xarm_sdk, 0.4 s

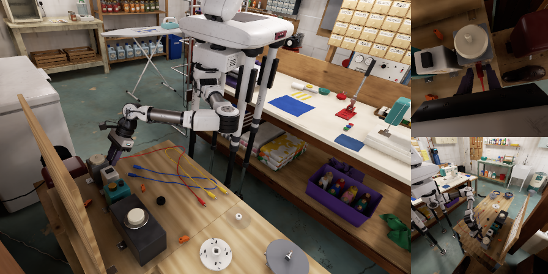R 773 -55 58, 52 -9 -85, -18 -98 0, 28. Base. Camera 1139 639 710, -68 -46 -58, -61 79 9
arm.set_servo_cartesian([773.2, -55.3, 58.3, -180.0, -31.6, -10.2])
arm.set_gripper_position(220)
base.move(0.0, 0.0, 0.0)

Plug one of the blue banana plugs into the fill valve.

arm.set_servo_cartesian([747.7, -47.2, 88.7, -179.9, -31.4, -14.6])
